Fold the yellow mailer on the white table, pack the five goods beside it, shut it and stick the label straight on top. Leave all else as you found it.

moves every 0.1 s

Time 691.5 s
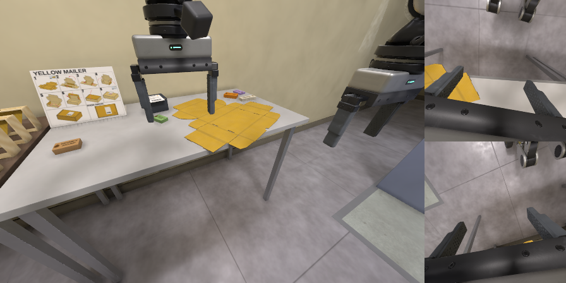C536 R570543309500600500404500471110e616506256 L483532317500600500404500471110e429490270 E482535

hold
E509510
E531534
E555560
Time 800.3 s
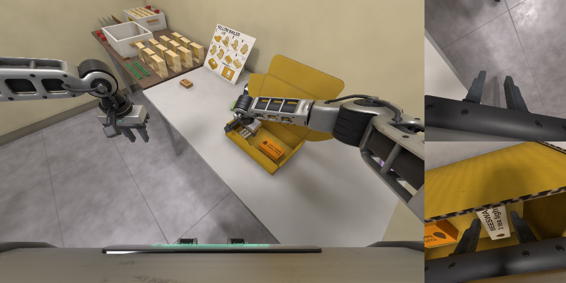C555 R543632357531591526438499578054e574555297 L438598321500600500400500502034e383521280 E500554

hold
R500499500
R500496500
R500487500
R500476500
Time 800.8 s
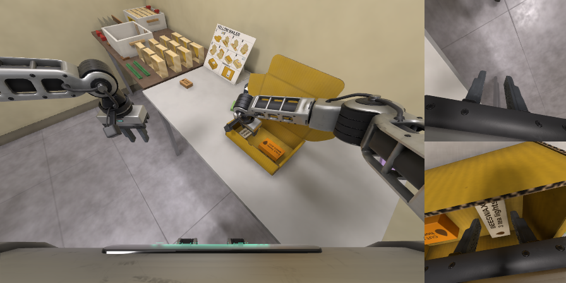C555 R543630357532591526437500578054e575553297 L438598321500600500400500502034e383521280 E500554

R505468496
R514466487
R523471477
R531481469
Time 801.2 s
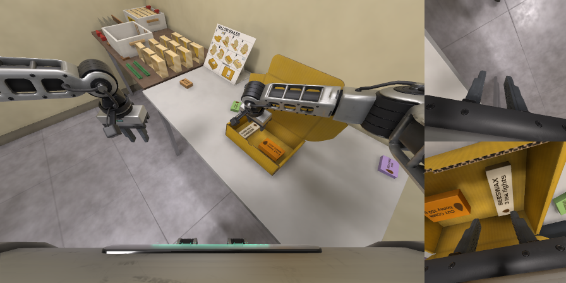C555 R547617353532591526437499578054e586546295 L438598321500600500400500502034e383521280 E500554

R536488464499500500500
R537491463
R537492463
R537492463500499500500
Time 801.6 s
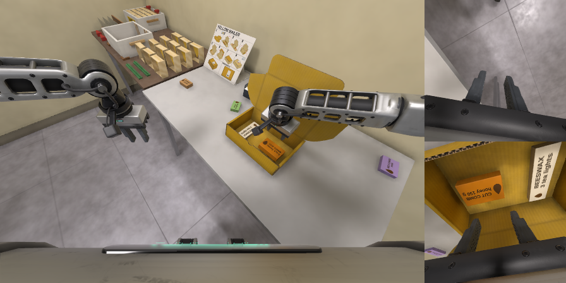C555 R564611335532591526437500578054e604542282 L438598321500600500400500502034e383521280 E500554

R537493463
R538494463
R539496464
R541498466
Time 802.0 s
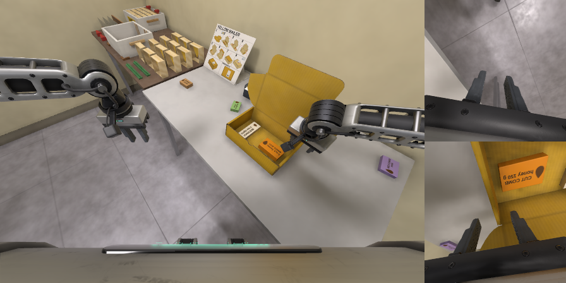C555 R578608320531591527436499577054e619537262 L438598321500600500400500502034e383521280 E500554

R543501470
R544506474499499500500
R546510479
R548513484
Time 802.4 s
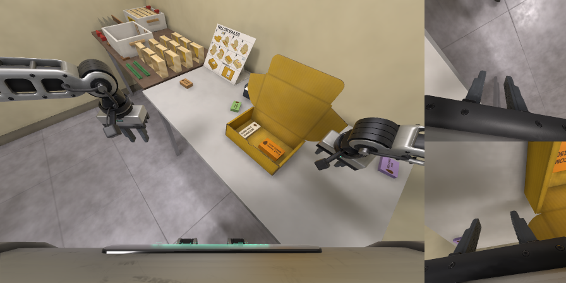C555 R600611306531591526435500576054e625532240 L438598321500600500400500502034e383521280 E500554

R549515489
R550514494
R551512497
R552510501500499500500
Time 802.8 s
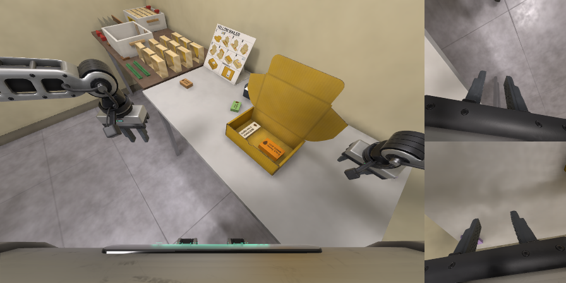C555 R622617302531592526435500576054e626529230 L438598321500600500400500502034e383521280 E500554

R552509504
R551508506
R551507507
R551507509
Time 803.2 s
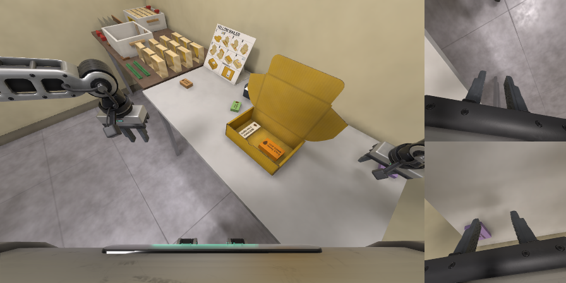C555 R645620304530592526435500576054e626529230 L438598321500600500400500502034e383521280 E500554

R551507509500499499500
R551507508
R551507508
R552507508e495513529
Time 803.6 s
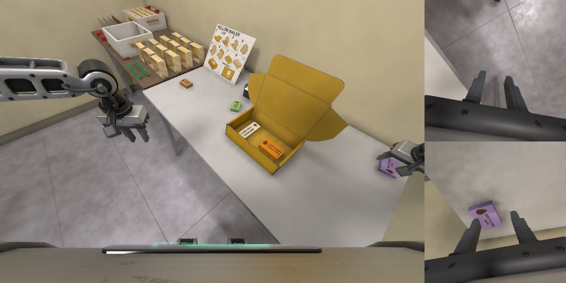C555 R668624307530591527434500575054e626533239 L438598321500600500400500502034e383521280 E500554

R540505506e494511526
R518501504e497505515
R503501500
hold
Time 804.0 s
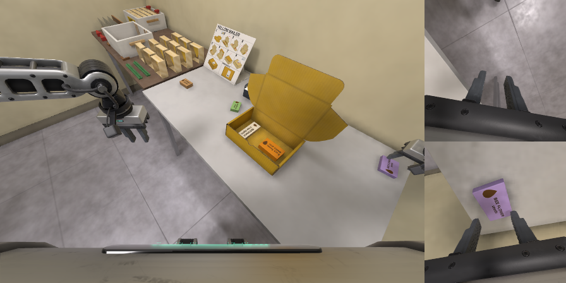C555 R679625309531591527434500575054e624536246 L438598321500600500400500502034e383521280 E500554

hold
hold
R497503501500494500526
R495507502500490500500
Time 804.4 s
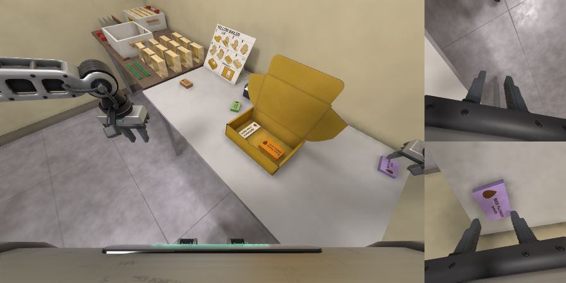C555 R678626309530591528431500573056e624537246 L438598321500600500400500502034e383521280 E500554

R497512502500493500500
R499515501
R500514500
R500511500
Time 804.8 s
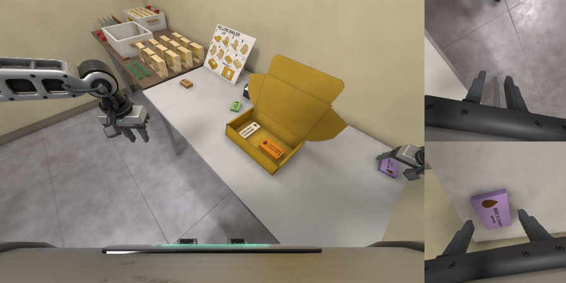C555 R677631309528591529427500568080e623540248 L438598321500600500400500502034e383521280 E500554

R500508500
R500505500
hold
hold
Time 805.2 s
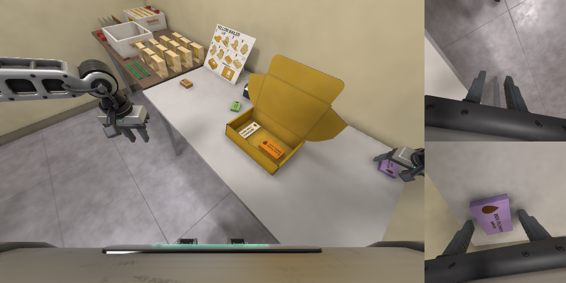C555 R677634309528591530427500568080e623542250 L438598321500600500400500502034e383521280 E500554

R500500500
hold
R500500500500500500465
hold
hold
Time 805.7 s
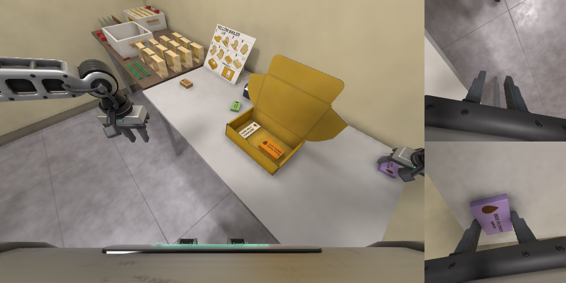C555 R677634309528591530427500568053e623542250 L438598321500600500400500502034e383521280 E500554

hold
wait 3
R500497500
R498491499500501500500
R491479498500506500500
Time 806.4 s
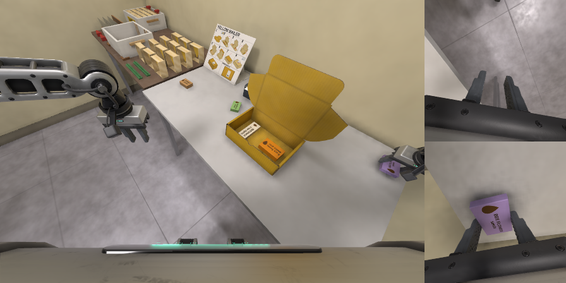C555 R676631309529591529428500570053e623540248 L438598321500600500400500502034e383521280 E500554

R481469495500511501500
R470470492500515501500
R462477490500517500500
R459481490500518500500
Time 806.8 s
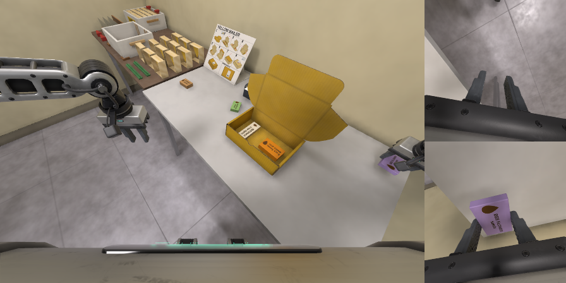C555 R665620306533591523443500582053e626531236 L438598321500600500400500502034e383521280 E500554

R458483490500518500500
R456486489500518500500
R455489489500518500500
R455491488499518501500
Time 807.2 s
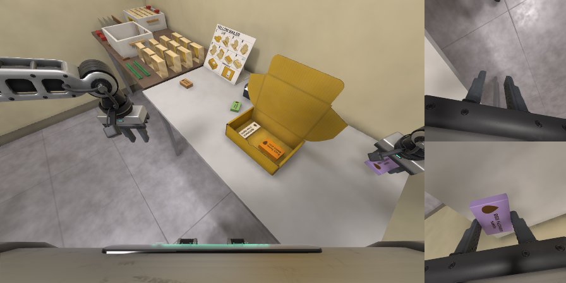C555 R643613302539591513471499596053e626529231 L438598321500600500400500502034e383521280 E500554

R455493488499518501500
R454496488499518500500
R454497488499518500500
R453498489500518501500
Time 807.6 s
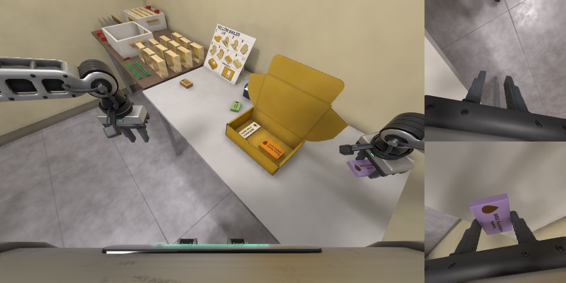C555 R625610297541591502495500600053e626530235 L438598321500600500400500502034e383521280 E500554

R453499491500518501500
R453499496499518500500
R453498502499518500500e492507539
R454498509500518500500e488505544
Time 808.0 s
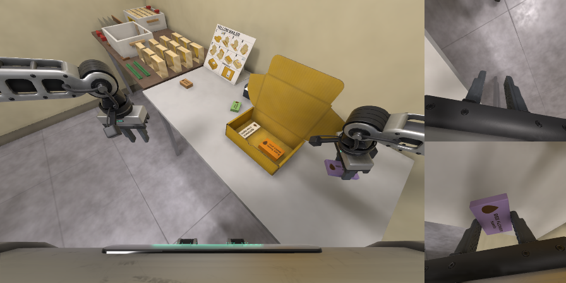C555 R602610297540591490525500597053e624534248 L438598321500600500400500502034e383521280 E500554

R456498515500518500500e484508545
R459499521500518501500e480510544
R461499526500518501500e477507543
R463499530500518500500e474507541
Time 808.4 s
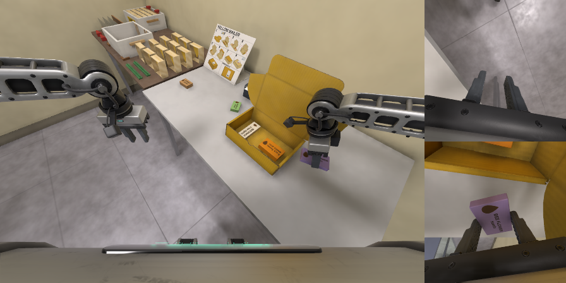C555 R584609307535591479551500586053e616537268 L438598321500600500400500502034e383521280 E500554

R465499532500517500500
R466499532500517500500
R466499532501517500500
R467501532501516500500
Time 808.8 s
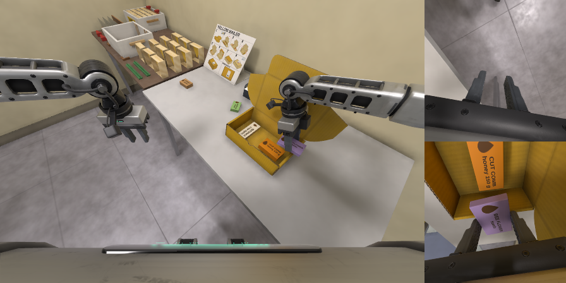C555 R571609320529591471570500572053e602540285 L438598321500600500400500502034e383521280 E500554

R470503528500513500500
R481502517501507500500
R494501506
hold
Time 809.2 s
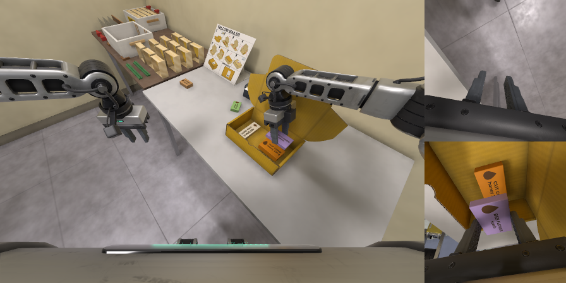C555 R562609328526591468578500562053e593542292 L438598321500600500400500502034e383521280 E500554

hold
hold
hold
R501512499
R502525499
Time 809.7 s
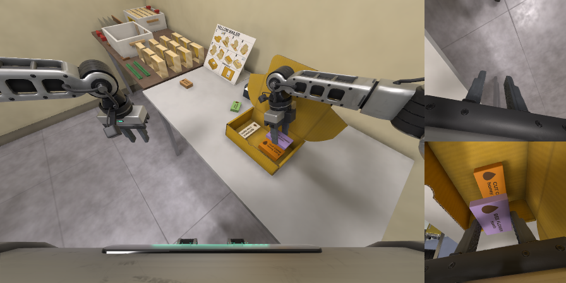C555 R563611328526591469578499563053e593543292 L438598321500600500400500502034e383521280 E500554

R502530500
R501528500
R500523500
R500517500
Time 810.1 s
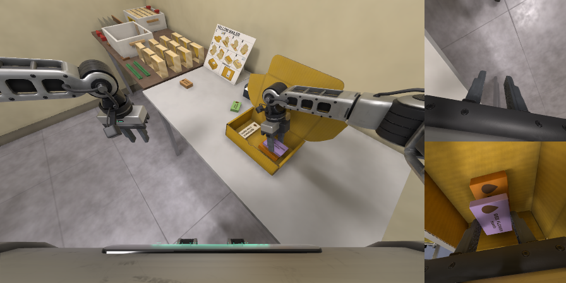C555 R563622328526591468578500563053e590549292 L438598321500600500400500502034e383521280 E500554

R500511500
R500506500
R500503500
hold
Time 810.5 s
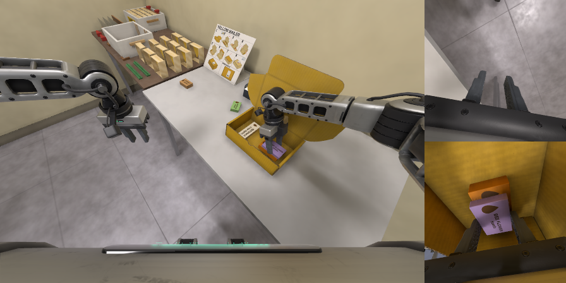C555 R563627328526591469578499563053e589550292 L438598321500600500400500502034e383521280 E500554

hold
hold
R500499500500500500513
hold
R500500500
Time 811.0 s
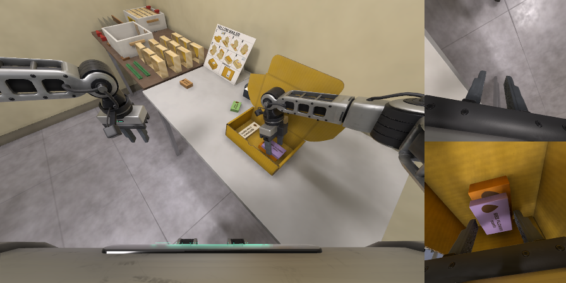C555 R563627328526591469578499563066e589550292 L438598321500600500400500502034e383521280 E500554

hold
R500498499
R500494500
R500486500
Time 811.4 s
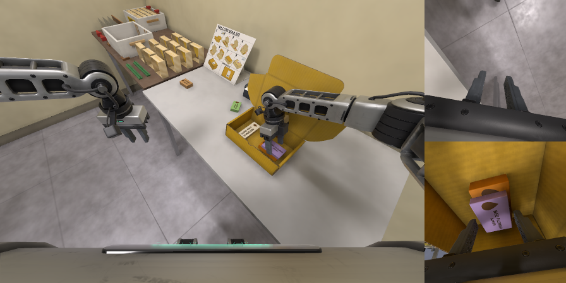C555 R563625328526591469578499563066e590550292 L438598321500600500400500502034e383521280 E500554

R500477500
R497467498501500502500
R492460493503500504500
R486457488506500505500
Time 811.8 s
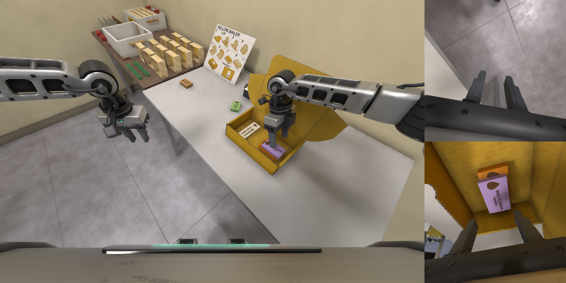C555 R561610326522594472578500563066e595544290 L438598321500600500400500502034e383521280 E500554

R481458484507500505500
R479460482506500506500
R478460482506500506500
R477460482507500506500
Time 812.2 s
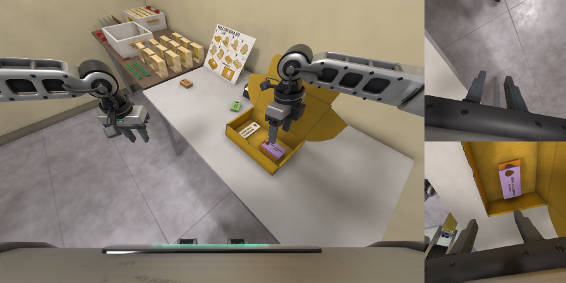C555 R551591318514598483578499563066e602537286 L438598321500600500400500502034e383521280 E500554

R477461482507500506500
R478461481506501506500e504483498
R478460481506501506500
R477460482506500506500
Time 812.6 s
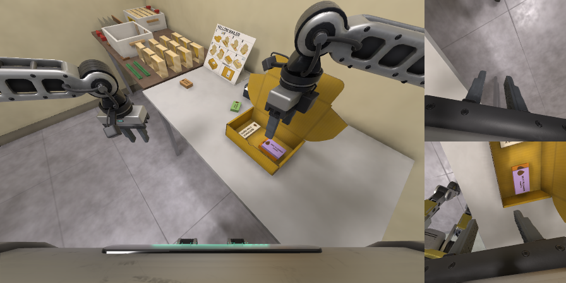C555 R541573310505600495578499562066e604530285 L438598321500600500400500502034e383521280 E500554

R477461482506499506500
R483470486504500505500
R493486493
hold
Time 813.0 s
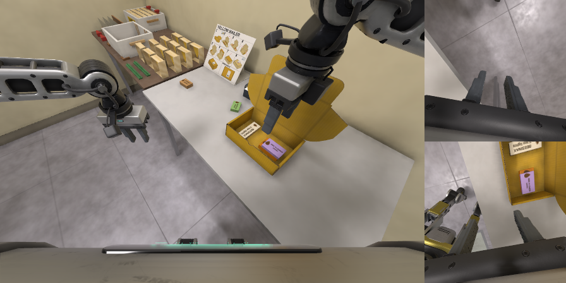C555 R535563305500600500578500562066e603525286 L438598321500600500400500502034e383521280 E500554

R500501501500500500500
hold
hold
B500500503
B501500512
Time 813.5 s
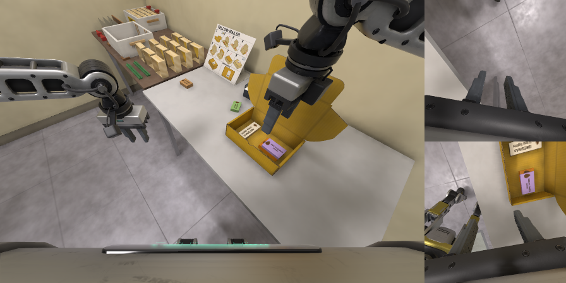C555 R535563306500600500578500562066e602525286 L438598321500600500400500502034e383521280 E500554

B502500524
R499500500 L499500500 B503500537
B504500548
R499500500 B504500557
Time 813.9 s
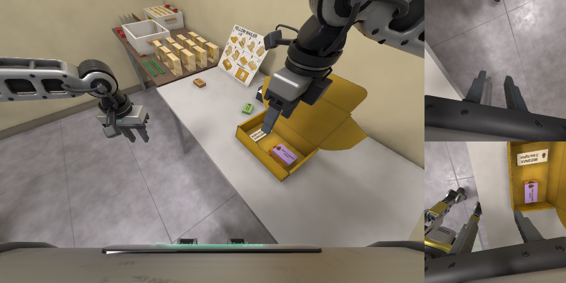C555 R535563306500600500578500562066e602525286 L438598321500600500400500502034e383521280 E500554

R499500500500499500500 B505501564
L499500499 B505501570
B506500573
R500500500 B506500574
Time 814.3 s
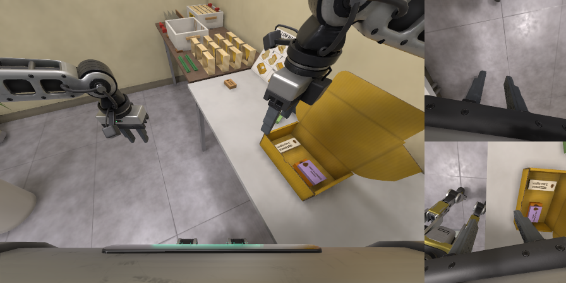C555 R535563306500600500578500563066e602525286 L437598321500600500400500502034e383521280 E500554

B506500573
B505500569
B505501563
B504501555
